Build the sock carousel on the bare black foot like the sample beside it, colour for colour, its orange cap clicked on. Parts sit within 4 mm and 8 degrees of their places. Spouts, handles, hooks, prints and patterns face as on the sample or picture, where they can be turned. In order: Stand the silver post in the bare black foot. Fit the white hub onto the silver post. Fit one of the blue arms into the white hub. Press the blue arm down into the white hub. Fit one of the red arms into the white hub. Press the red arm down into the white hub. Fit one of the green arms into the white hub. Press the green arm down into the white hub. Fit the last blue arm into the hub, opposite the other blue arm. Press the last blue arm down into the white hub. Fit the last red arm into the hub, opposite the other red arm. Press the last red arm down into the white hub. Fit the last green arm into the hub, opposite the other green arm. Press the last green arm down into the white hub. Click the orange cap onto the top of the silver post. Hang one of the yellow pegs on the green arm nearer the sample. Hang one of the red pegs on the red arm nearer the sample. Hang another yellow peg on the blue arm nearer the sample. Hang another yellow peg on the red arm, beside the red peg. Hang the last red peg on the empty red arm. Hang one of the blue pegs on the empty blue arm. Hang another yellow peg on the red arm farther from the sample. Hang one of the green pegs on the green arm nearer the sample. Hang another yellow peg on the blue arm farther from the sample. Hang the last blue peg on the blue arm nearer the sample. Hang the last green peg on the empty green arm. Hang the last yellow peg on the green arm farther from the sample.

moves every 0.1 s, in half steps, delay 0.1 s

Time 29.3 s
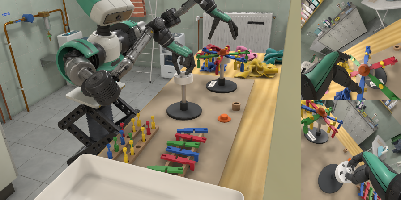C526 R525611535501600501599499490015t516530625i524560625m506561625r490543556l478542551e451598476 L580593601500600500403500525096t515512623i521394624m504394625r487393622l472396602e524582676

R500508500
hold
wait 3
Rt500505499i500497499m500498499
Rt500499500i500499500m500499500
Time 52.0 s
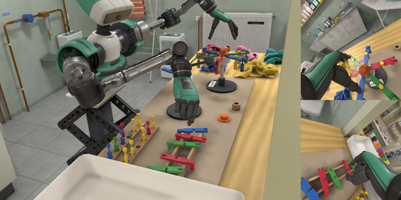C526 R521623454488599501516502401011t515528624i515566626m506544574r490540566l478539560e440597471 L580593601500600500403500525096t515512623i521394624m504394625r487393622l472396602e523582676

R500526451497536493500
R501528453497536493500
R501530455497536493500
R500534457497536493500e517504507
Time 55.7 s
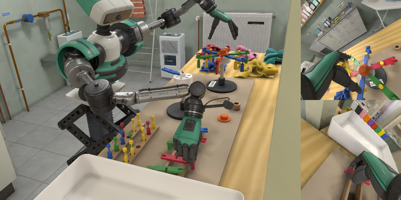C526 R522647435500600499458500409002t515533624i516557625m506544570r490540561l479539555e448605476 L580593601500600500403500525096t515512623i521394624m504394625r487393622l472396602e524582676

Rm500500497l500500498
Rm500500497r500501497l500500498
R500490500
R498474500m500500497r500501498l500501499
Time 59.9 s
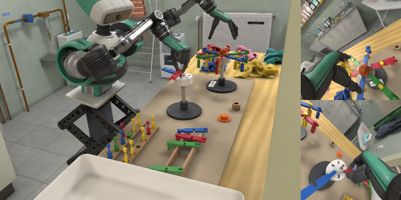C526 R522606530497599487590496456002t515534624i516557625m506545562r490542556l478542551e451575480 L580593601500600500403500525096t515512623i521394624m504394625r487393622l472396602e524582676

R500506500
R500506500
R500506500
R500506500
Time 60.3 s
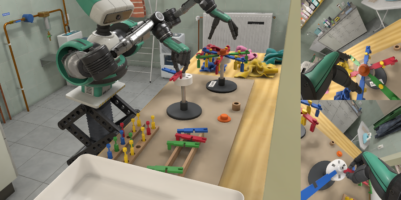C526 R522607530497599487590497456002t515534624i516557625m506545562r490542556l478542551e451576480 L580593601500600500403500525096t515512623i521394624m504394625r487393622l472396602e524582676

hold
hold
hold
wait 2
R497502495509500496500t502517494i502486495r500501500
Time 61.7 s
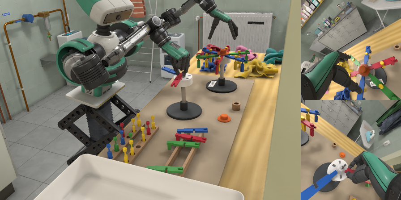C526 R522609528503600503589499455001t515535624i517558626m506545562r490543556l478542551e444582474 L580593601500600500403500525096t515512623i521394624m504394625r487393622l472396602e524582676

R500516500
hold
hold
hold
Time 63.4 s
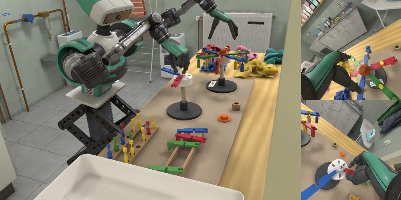C526 R520605529498600506589505455010t515529624i516565626m506544566r490541559l478541554e445580475 L580593601500600500403500525096t515512623i521394624m504394625r487393622l472396602e524582676

R487500505504500509500i499500500m500501504r500500504
Ri499500500m500500502l500500502
Rm500500502r500500502
Rm500500502r500500502l501500502
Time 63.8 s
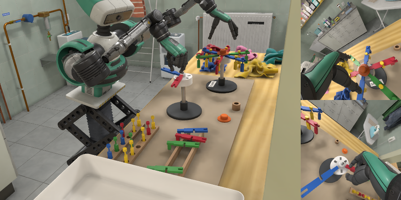C526 R518605530492599509589511455010t515529624i515565625m506544572r490540565l478540558e445579475 L580593601500600500403500525096t515512623i521394624m504394625r487393622l472396602e524582676

Rm500500502
hold
Rm500500501l500499501
hold
R500500500
R502504500
R502510502
R500510502
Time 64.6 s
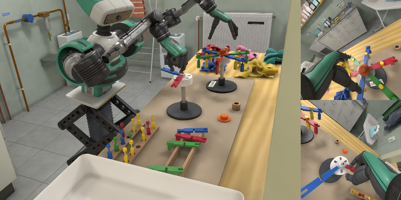C526 R518606530492599509589511455010t515529624i515565625m507544574r490540566l478539560e445580475 L580593601500600500403500525096t515512623i521394624m504394625r487393622l472396602e524582676

R500510502
R500510500
R500512500
R500516500
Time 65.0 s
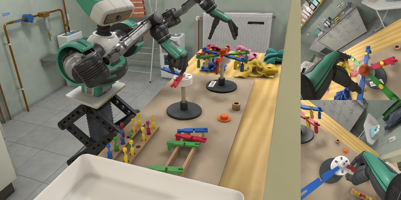C526 R518608530493599509589511455010t515529624i515564625m507544574r490540566l478539560e445581475 L580593601500600500403500525096t515512623i521394624m504394625r487393622l472396602e524582676

R500520500
R498522498i500502501
R498520498i500503501
R498518500
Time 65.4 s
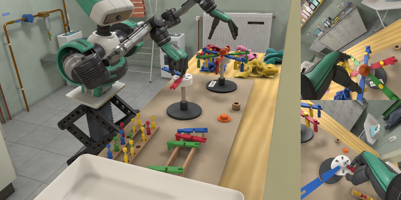C526 R519610530493599509589510455009t515529624i516562624m507544574r490540566l478539560e444582474 L580593601500600500403500525096t515512623i521394624m504394625r487393622l472396602e524582676

Ri499506502
Ri499507502
hold
Ri499508502
Ri498509502
Ri498510502
hold
Ri498510502
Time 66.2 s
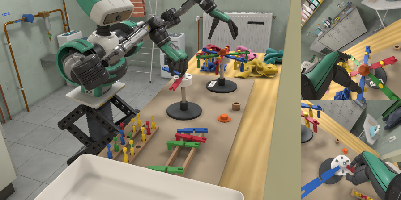C526 R518610530494599508589509455009t515529624i515563625m507544574r490540566l478539560e444582474 L580593601500600500403500525096t515512623i521394624m504394625r487393622l472396602e524582676

R498512500i498510502
R496496501i498511503
R496480501499498504500
R496470499500494502500i499507501
R496466491498488500500i501496499
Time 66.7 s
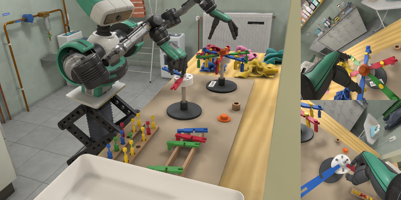C526 R518608530492599508589510456014t515529624i514573627m507544574r490540566l478539560e444580475 L581594601500600500403500525096t515512623i521394624m504394625r487393622l472396602e524582676

R491472474496478499500i501493498
R491480455494470501500i501493498
R489492445494466501500e449510480
R489500445494464499500
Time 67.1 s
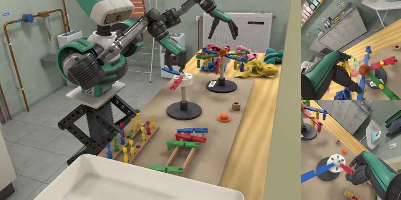C526 R516602523491600503596509472011t515529624i515566625m507544574r490540566l478539560e437582472 L580593601500600500403500525096t515512623i521394624m504394625r487393622l472396602e524582676

R486506446494464499500
R486512446494464499500
R489510445494464499500
R489512445494464499500
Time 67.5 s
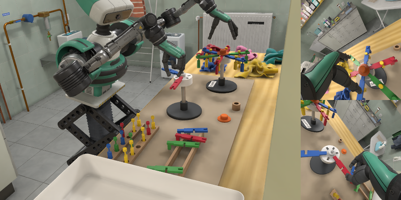C526 R514604511492600497600508499011t515529624i515566625m507544574r490540566l478539560e426586468 L580593601500600500403500525096t515512623i521394624m504394625r487393622l472396602e523582676

R488516447495464497500
R488516447495464497500
R486518446495464497500
R488520449495466495500
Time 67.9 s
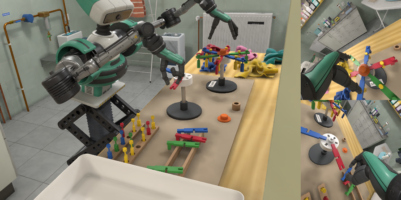C526 R511607499496600491597506525011t515529624i515566625m507544574r490540566l478539560e417590467 L580593601500600500403500525096t515512623i521394624m504394625r487393622l472396602e523582676

R488522449495466495500
R488524449495464497500
R488528451495464495500
R488530451495464495500
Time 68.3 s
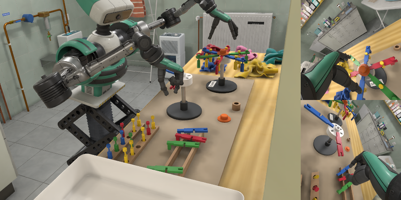C526 R509612487502599487587504549011t515529624i515566625m507544574r490540566l478539560e410593467 L580593601500600500403500525096t515512623i521394624m504394625r487393622l472396602e523582676

R488530451497464495500
R489530455497464495500
R491534455497464495500
R490538457497464495500
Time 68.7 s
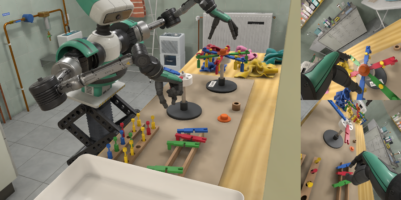C526 R507619477510599487571503571011t515529624i515566625m507544574r490540566l478539560e408595467 L580593601500600500403500525096t515512623i521394624m504394625r487393622l472396602e523582676

R490542459497464493500
R491544464497464493500
R492546468497464493500
R493550474499464494500
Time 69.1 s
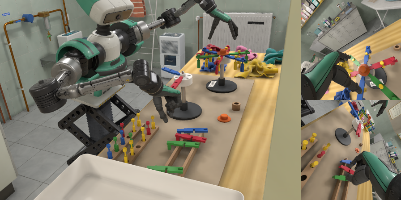C526 R505628469518598489549501587011t515529624i515566625m507544574r490540566l478539560e408598467 L580593601500600500403500525096t515512623i521394624m504394625r487393622l472396602e523582676

R494552480499466494500e513508498
R496552487499468496500e515506499
R498542491498478498500
R498530498500490498500
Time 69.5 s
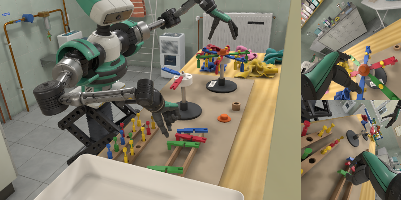C526 R504640465524597494527500596011t515529624i515566625m507544574r490540566l478539560e411600467 L580594601500600500403500525096t515512623i521394624m504394625r487393622l472396602e524582676

R498514500500496500500
hold
hold
hold
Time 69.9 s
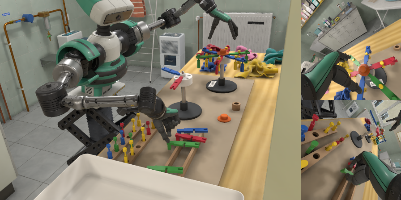C526 R504642465524597495524499597011t515529624i515566625m507544574r490540566l478539560e411600467 L580593601500600500403500525096t515512623i521394624m504394625r487393622l472396602e524582676

hold
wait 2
R500510500
R500522502500502500500
R500524502
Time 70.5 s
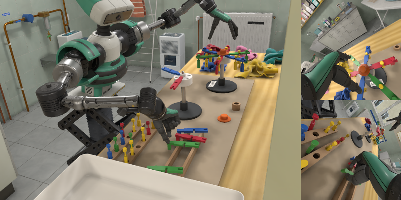C526 R504645465524597494524500597011t515529624i515566625m507544574r490540566l478539560e411601467 L580593601500600500403500525096t515512623i521394624m504394625r487393622l472396602e524582676

R500520500
hold
R500502500
hold
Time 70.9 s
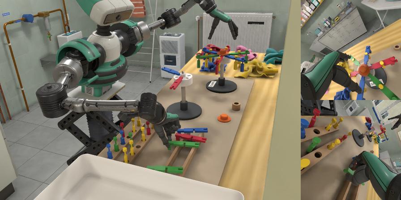C526 R504647465524597494525499597011t515529624i515566625m507544574r490540566l478539560e411601467 L580593601500600500403500525096t515512623i521394624m504394625r487393622l472396602e524582676

hold
Rt500503500i500496500
hold
Rt500503500i500496500
Rt500503500i501496500
Rt500503500i501496500
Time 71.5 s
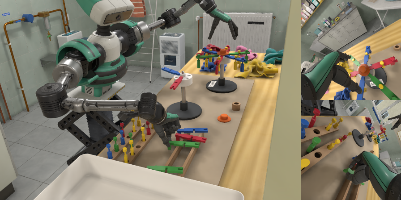C526 R504647465524597494525499597005t515532624i516561625m507544574r490540566l478539560e411601467 L580593601500600500403500525096t515512623i521394624m504394625r487393622l472396602e524582676

Rt500503500i501496500
Rt500499500i500499500
Rt500504499i500496499r500500499l501501499
Rt501509497i501492497m500500497r500500497l501500497
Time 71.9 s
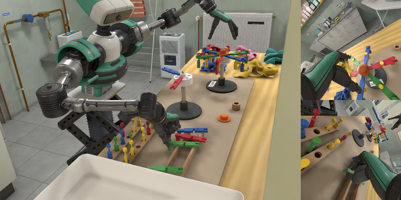C526 R504647465524597494525499597004t515532624i516559626m507544574r490540566l479539560e411601467 L580593601500600500403500525096t515512623i521394624m504394625r487393622l472396602e524582676

Rt501511496i501490496l501500497
Rt501510497m500500497r500500497l501500497
Rt501510497i502490497m500500497r500500497l501500497
Rm500500497r500500497
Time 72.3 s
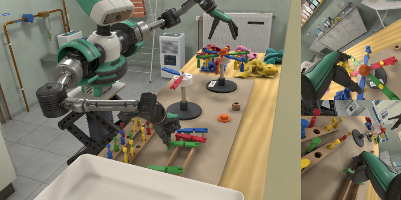C526 R504647465524597494525499597002t515534624i516558625m507544570r490540562l479539556e411601467 L580593601500600500403500525096t515512623i521394624m504394625r487393622l472396602e524582676

Rm500500497r500500497l500500498
hold
R500490500m500500497r500501497l500501498
R500474500
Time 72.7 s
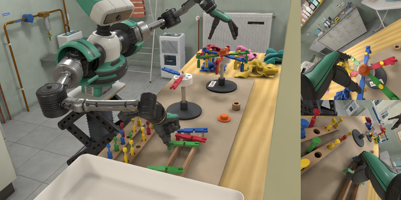C526 R504647465524597494525499597002t515534624i517558625m507544567r490540559l479539553e411601467 L580593601500600500403500525096t515512623i521394624m504394625r487393622l472396602e524582676

R502458502
R505448505500498500500m500500497r500501498l500501499
R521442517500494498500
R540438533498492498500
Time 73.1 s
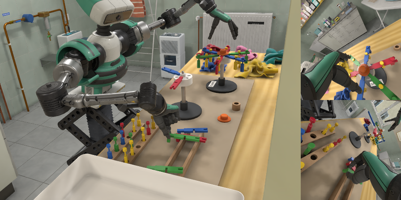C526 R506636466525597495523499597002t515534624i517558625m507544563r490541557l479541552e414600467 L580593601500600500403500525096t515512623i521394624m504394625r487393622l472396602e524582676

R556438548498490498500m500501499r499501499l500501499
R560438559500488498500e560484506
R560440567501488496500e562480508
R555442572499488496500
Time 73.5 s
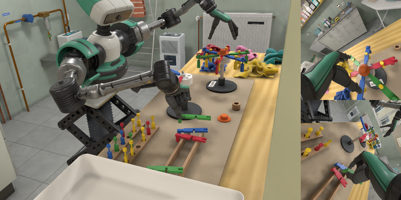C526 R519623478527596497515499599002t515534624i517558625m507545562r490542556l478542551e427597468 L580593601500600500403500525096t515512623i521394624m504394625r487393622l472396602e524582676

R549446579499488496500
R542448584501490496500
R536450587501490496500
R530452592501488496500e544478517
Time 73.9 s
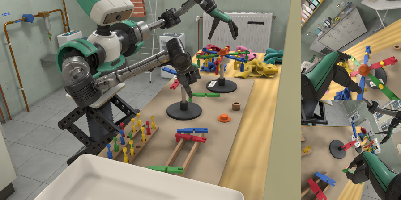C526 R529612496530596499506499600002t515534624i517558625m507545562r490542556l478542551e439594471 L580594601500600500403500525096t515512623i521394624m504394625r487393622l472396602e524582676

R522454594501488496500
R515458597501488496500
R506464599501488496500
R498470602501488496500e525486515
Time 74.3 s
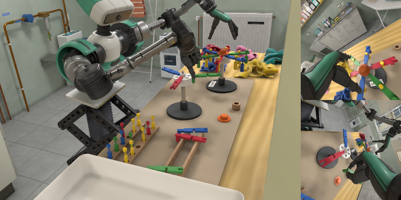C526 R532603518532595502497499600002t515534624i517558625m507545562r490542556l478542551e448590475 L580593601500600500403500525096t515512623i521394624m504394625r487393622l472396602e524582676

R489482594501490496500e520488512
R484496578501492496500e511498506
R487512553502494498500e504508501
R493522523502496498500
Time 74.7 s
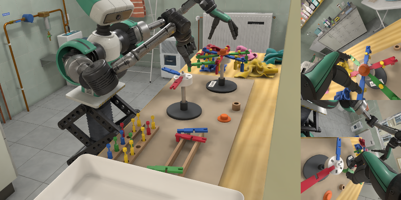C526 R530601535534594504491499600002t515534624i517558625m507545562r490542556l478542551e451589477 L580594601500600500403500525096t515512623i521394624m504394625r487393622l472396602e524582676

R499522506
hold
R498502500
hold
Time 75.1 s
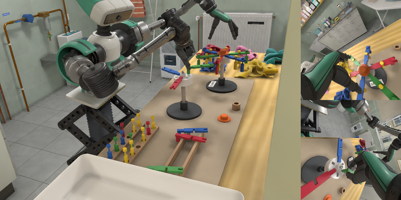C526 R530604536534594505490499599002t515534624i517558625m507545562r490542556l478542551e450590476 L580593601500600500403500525096t515512623i521394624m504394625r487393622l472396602e524582676

hold
hold
hold
Rt502510497r500501500
hold
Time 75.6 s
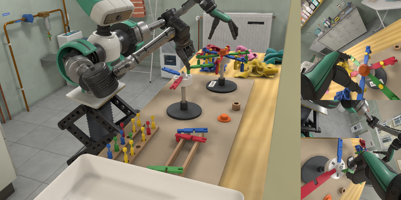C526 R530604535534594505490499599002t515534624i517558625m507545562r490542556l478542551e450590476 L580593601500600500403500525096t515512623i521394624m504394625r487393622l472396602e524582676

hold
R500504502506504493500
R500508502511506488500
R498508500508504491500
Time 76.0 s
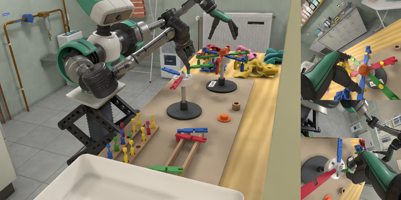C526 R530605536537593507492496600002t516534624i517558625m507545562r490543556l478542551e448592475 L580594601500600500403500525096t515512623i521394624m504394625r487393622l472396602e524582676

R498506500
R500506500
R502508500
R500508500
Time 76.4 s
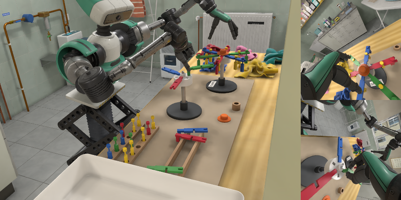C526 R530606536540591508493494600002t516534624i517558625m507545562r490543556l478542551e447593474 L580593601500600500403500525096t515512623i521394624m504394625r487393622l472396602e524582676

R500506500
hold
hold
hold
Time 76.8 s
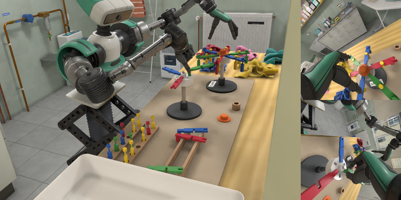C526 R530608536540591508493494600002t516534624i517558625m507545562r490543556l478542551e447594474 L580593601500600500403500525096t515512623i521394624m504394625r487393622l472396602e524582676

hold
hold
R504502501500500510500t502514496i502486495
R512502502498498522500t502515495i502485494
R516502503497496526500t502515495i502484494
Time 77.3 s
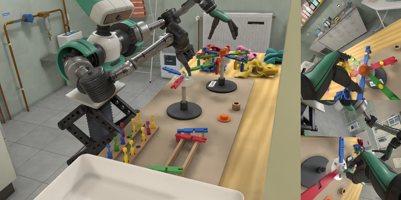C526 R531608536532594508492494600002t516535624i516558625m507545562r490543556l478542551e450593476 L580593601500600500403500525096t515512623i521394624m504394625r487393622l472396602e524582676

R516502501497498524500t502515495
R508506500497498516500
R502510500
R500514500
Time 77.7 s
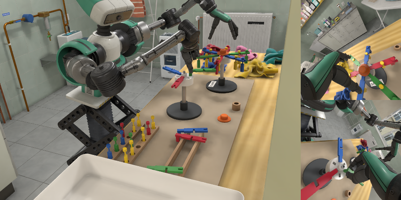C526 R532609536521598507491495599002t516535624i516558625m507545562r490543556l478542551e456591480 L580593601500600500403500525096t515512623i521394624m504394625r487393622l472396602e524582676

R500516498
R500516498
R500514500e495500497
R500510500
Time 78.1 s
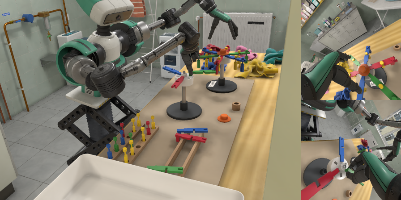C526 R532611536521598507491495600002t516535624i516558625m507545562r490543556l478542551e456592479 L580593601500600500403500525096t515512623i521394624m504394625r487393622l472396602e524582676

hold
hold
hold
hold
R500502500t501508498i501492497
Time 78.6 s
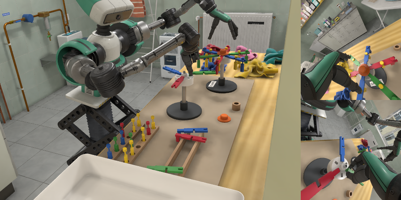C526 R532611536521598507491495599002t516534624i516558625m507545562r490543556l478542551e456592479 L580593601500600500403500525096t515512623i521394624m504394625r487393622l472396602e524582676

R500498500t499500500i500499500
Rt500499500i500501500
R500496500t500499500i500501500
R500486500t500498500i500502500
R500474500498500500500t500498500i500502500
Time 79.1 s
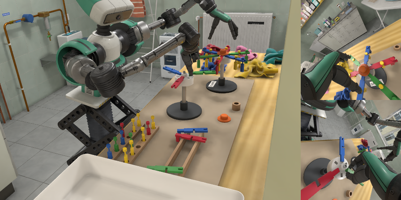C526 R533610536521598507491495600005t516532624i516560625m507545562r490543556l478542551e456591480 L580593601500600500403500525096t515512623i521394624m504394625r487393622l472396602e524582676

R501474496492500498500t500497500i499504500m500500501r500500501l500500501
R502482488484500499500i499504500m500499505r500500503l500498504
R502492482480500498500m500497506r500499504l500499503
R504498480482500498500t500499500i500502500m500499504r500498506l501498505
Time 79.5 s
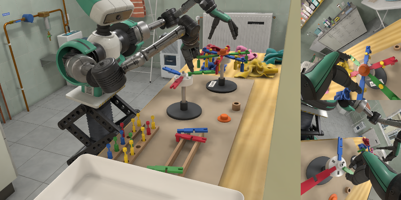C526 R533606533522598497491505600009t515529624i515564626m507544567r490542559l478540554e457587481 L580593601500600500403500525096t515512623i521394624m504394625r487393622l472396602e524582676

R502500488488500500500m500498504r500498505l500500503
R501500496m500499504r500501503l500500503
Rr500500502
Rm499500502r500500502l501500502
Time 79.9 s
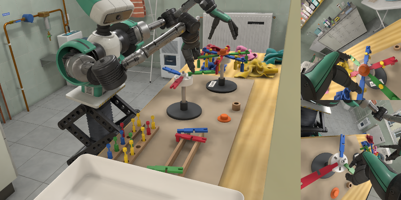C526 R533606531522597492491510599009t515529624i515566626m507542571r490541564l478540558e458586482 L580593601500600500403500525096t515512623i521394624m504394625r487393622l472396602e524582676

Rm499501502r500499502
hold
Rl500499501
Rm500501502
hold
R494504499500500498500l501500500
R490508498
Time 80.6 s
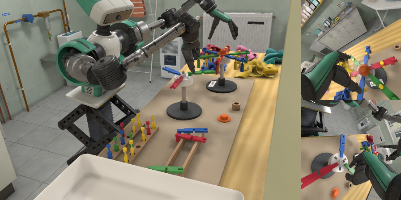C526 R533607531522597492491510599010t515529624i515566626m506543574r490540566l478539560e457586481 L580593601500600500403500525096t515512623i521394624m504394625r487393622l472396602e524582676

R494508499
R498508500
R500510502
R502514500
